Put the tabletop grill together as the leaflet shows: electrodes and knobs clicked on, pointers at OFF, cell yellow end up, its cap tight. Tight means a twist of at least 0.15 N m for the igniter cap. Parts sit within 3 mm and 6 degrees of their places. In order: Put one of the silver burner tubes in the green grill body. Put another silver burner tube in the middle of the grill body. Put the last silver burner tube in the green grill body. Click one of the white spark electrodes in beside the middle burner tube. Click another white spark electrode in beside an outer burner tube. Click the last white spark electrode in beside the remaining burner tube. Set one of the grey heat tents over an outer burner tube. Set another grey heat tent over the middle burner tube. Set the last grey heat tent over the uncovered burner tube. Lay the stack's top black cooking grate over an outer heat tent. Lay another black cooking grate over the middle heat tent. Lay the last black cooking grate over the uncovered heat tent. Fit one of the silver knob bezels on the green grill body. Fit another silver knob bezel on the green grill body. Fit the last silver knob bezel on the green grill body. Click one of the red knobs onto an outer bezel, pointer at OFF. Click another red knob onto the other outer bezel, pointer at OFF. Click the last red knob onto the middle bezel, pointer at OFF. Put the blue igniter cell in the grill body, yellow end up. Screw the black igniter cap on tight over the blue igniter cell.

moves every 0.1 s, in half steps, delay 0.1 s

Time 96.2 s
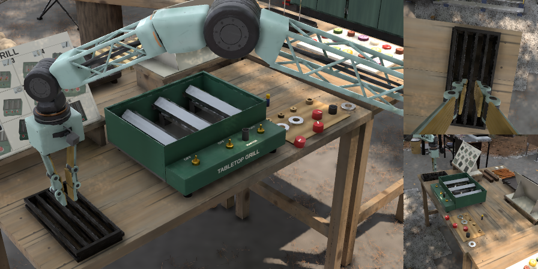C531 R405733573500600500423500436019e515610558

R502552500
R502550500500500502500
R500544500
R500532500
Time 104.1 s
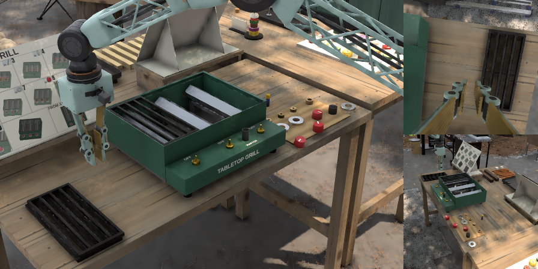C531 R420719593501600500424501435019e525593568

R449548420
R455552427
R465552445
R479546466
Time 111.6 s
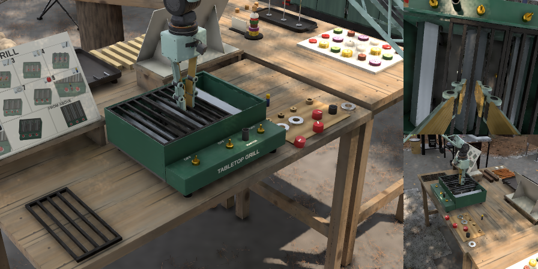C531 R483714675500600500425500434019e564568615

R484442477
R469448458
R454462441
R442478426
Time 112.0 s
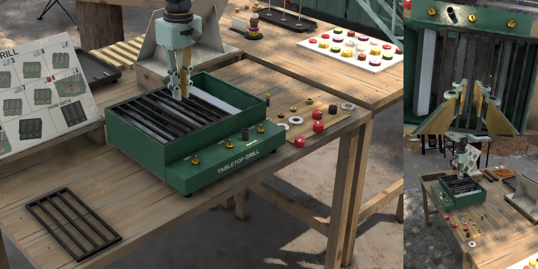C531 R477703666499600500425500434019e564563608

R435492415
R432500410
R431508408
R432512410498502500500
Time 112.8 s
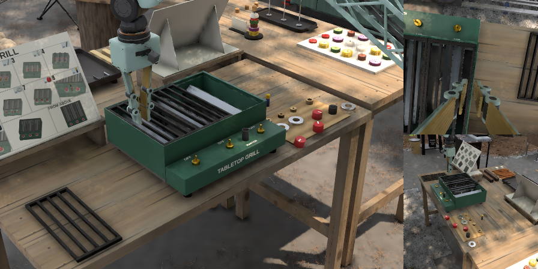C531 R448707628501600500424501435019e546571588

R434524411
R435526413
R433528414
R435530413
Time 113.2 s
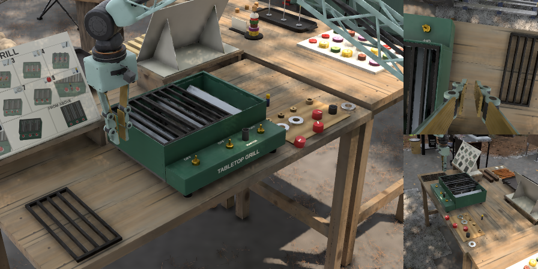C531 R434712610501600500424501435019e536580578

R435532413
R435536413
R435538413499502502500
R435542415
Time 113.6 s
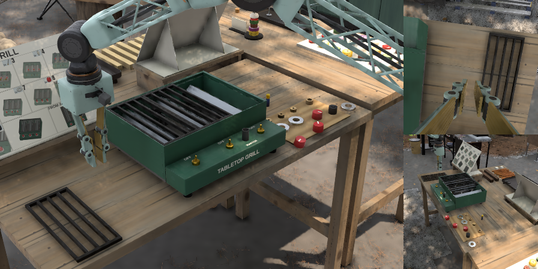C531 R420719591502600500424501435019e526592568

R436546419
R442554426
R450560434499500504500
R463560454
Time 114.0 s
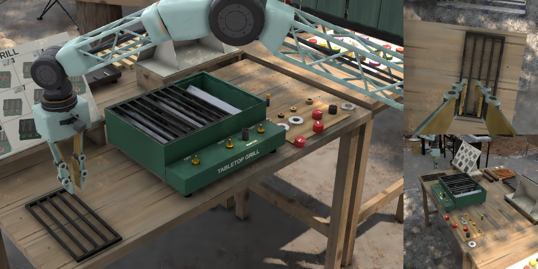C531 R408730575502600500423502436019e517608559

R479550472
R491534490
hold
R499502502
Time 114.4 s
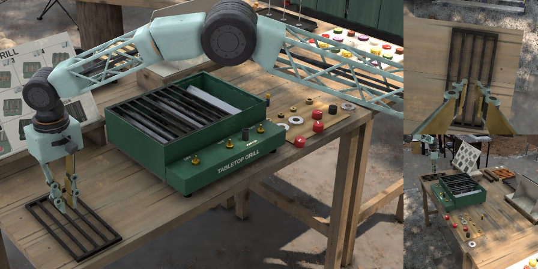C531 R405738571501600500423501436019e514614557

hold
hold
hold
R503510503
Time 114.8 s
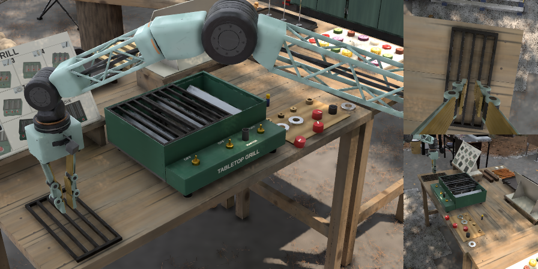C531 R405738571500600500423500436019e514613557

R505522505
R508528506
R506526507
R503532505
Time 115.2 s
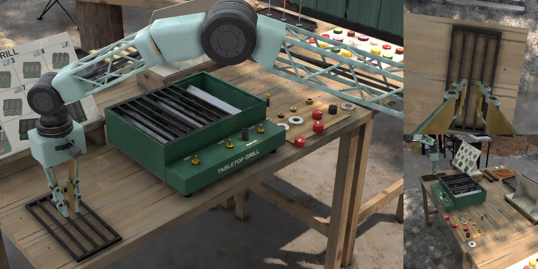C531 R406743572500600500423500436019e514614558

R500542502
R500542498
R500530498
R500516500
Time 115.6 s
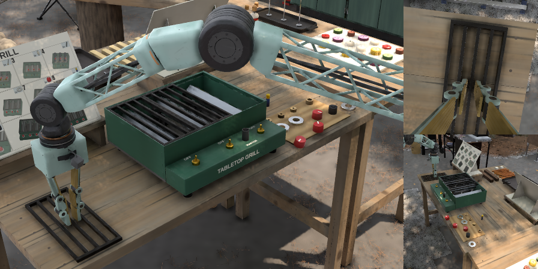C531 R406750572500600500423500436019e513618559

hold
hold
R500498500500500500481
hold
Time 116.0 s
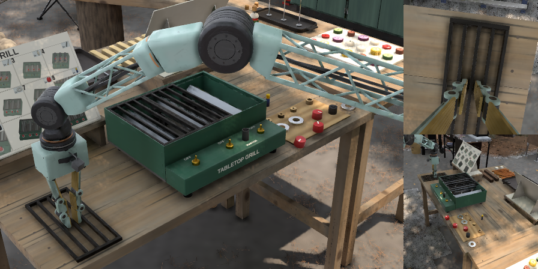C531 R406752572500600500423500436017e513619559

hold
hold
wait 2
R500480500
R502456501
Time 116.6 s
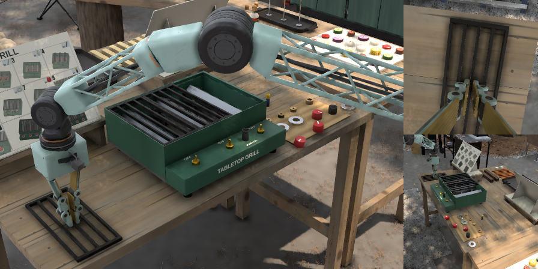C531 R406752572500600500423500436007e513619559

R509422510
R516398521
R527394534
R538404546
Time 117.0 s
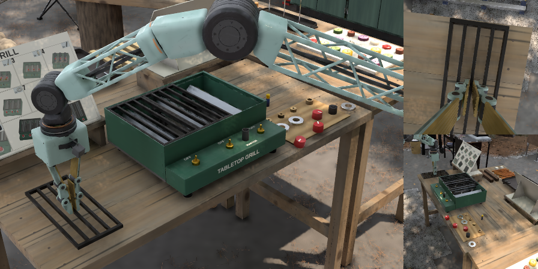C531 R408736575500600500423500436007e518605561

R550420560
R556426568500500498500
R562434575
R565442578
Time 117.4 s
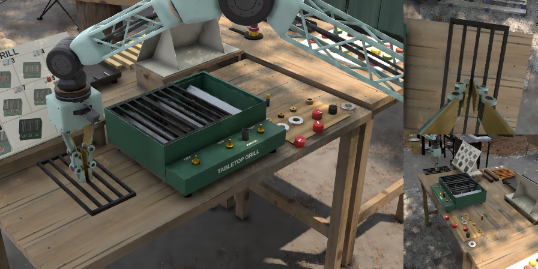C531 R419720588499600500424499435007e528588568

R566452580
R567456584
R569460586
R571464585
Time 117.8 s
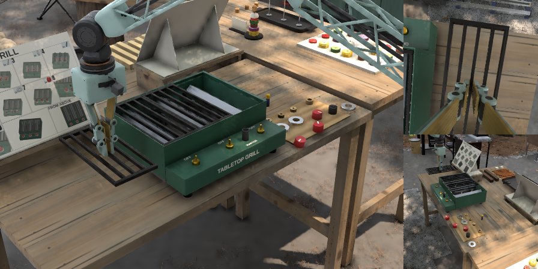C531 R433711606499600499424499435007e539576577

R571470585
R570472588501500498500
R572474587
R571476585
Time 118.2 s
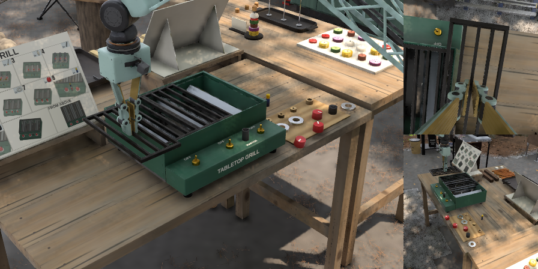C531 R447707622499600500424499435007e546569585

R572480587
R572480587
R572480587
R571484585501500498500
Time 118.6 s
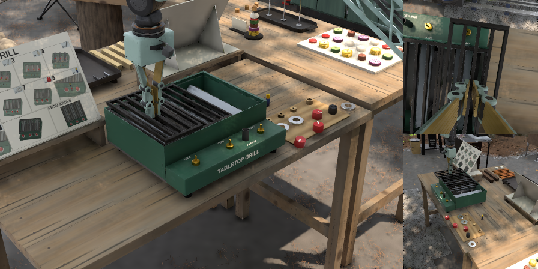C531 R464703643499600499424499435007e558562596

R571484585
R572486587
R572486587
R573490587
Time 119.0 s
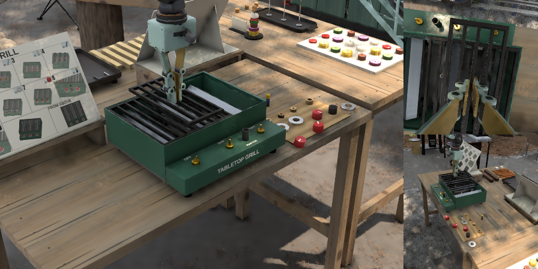C531 R480701661499600499424499435007e567559606

R573492587501500498500
R572494587
R569498586
R569504584
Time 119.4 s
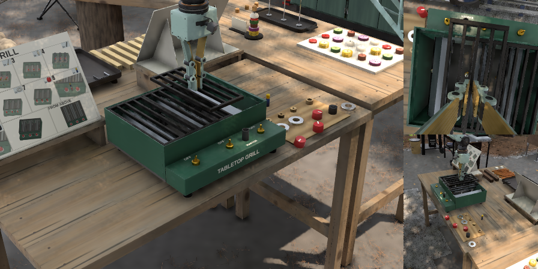C531 R495701680500600499424499434007e575559616

R565516578502500500500
R556524566
R538530544
R518528522
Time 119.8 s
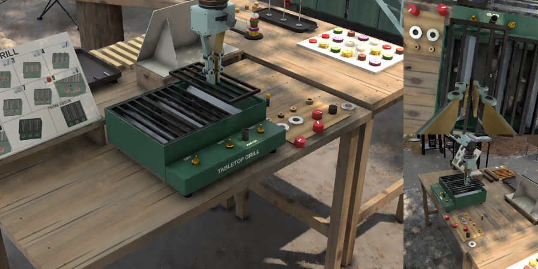C531 R508705696499600499425499434007e580561625

R506516507
R500502500
hold
hold
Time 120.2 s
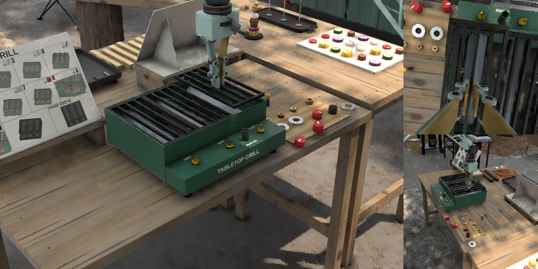C531 R510709697500600500424500434007e580562626

R500508500
R499520502
R499524502
R501516498
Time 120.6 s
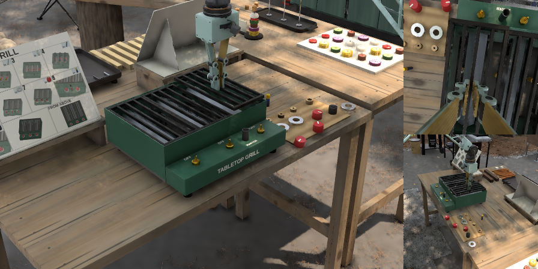C531 R509713698500600500425500434007e579565628

R501514498
R500512498
R500506498
hold
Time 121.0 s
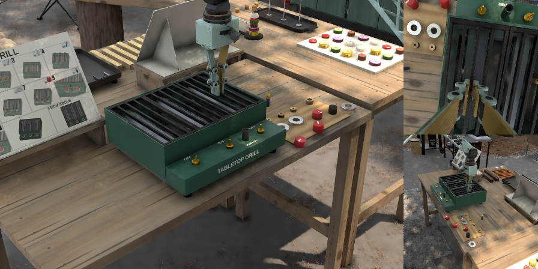C531 R509717698500600500424500434008e578566628

R500498500
hold
R500504500500500500514
R500504500500500500511
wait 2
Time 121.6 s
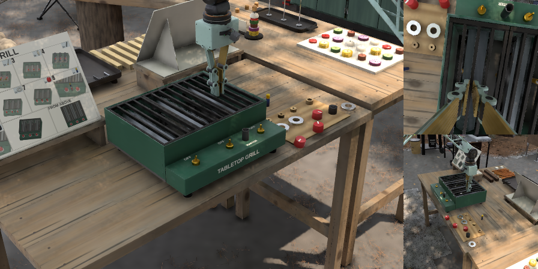C531 R509717698500600500424500434018e578566628

hold
hold
R500496500
R502478500
R506460499
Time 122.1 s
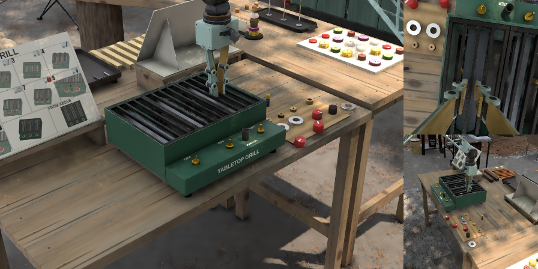C531 R509717698500600500424500434019e578566628

R522452498500504500500
R545458499498508500540
R574468498498516500540
R594478497500524498540
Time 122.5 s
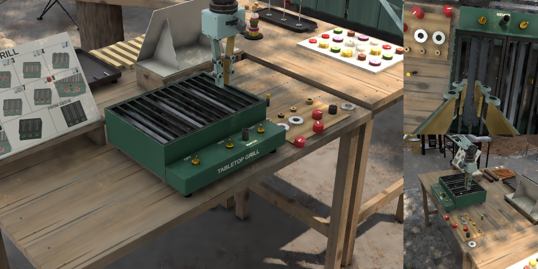C531 R516707697499600500422500438022e583559626

R607492498500528498540
R609500497498530499532
R611504497498530499500
R606506496499528496500
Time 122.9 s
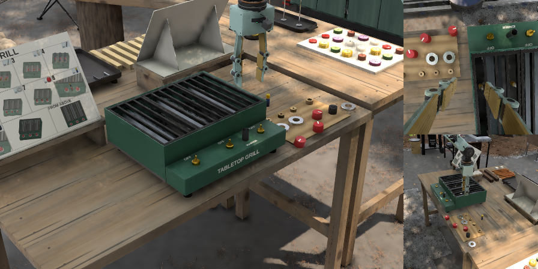C531 R542706696498600500409499458074e600547624

R590512496499524496500
R572522498499522496500
R558542500499520496500
R547562498499520496500
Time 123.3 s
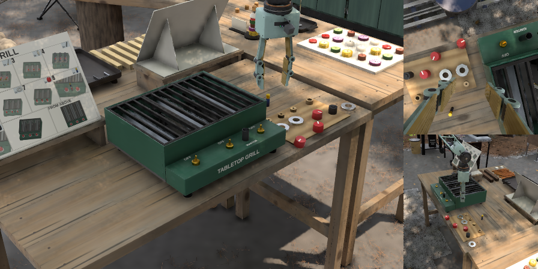C531 R558711696499600500403499474074e607545625

R535584499499524496500
R527598499500526498500
R516600498500524498500
R510594498502520500500
